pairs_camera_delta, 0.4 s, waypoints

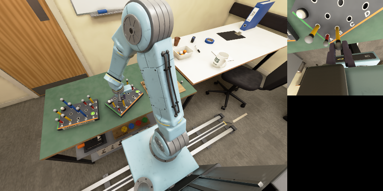R -148 19 684, 0 57 82, 90 -35 25, 17. Camera 697, 0 -58 -81

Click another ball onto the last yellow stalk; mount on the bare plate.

position x=+0 y=+8 z=+10 rotation rx=-0.1 ry=+0.0 rz=+0.0 grip=-17
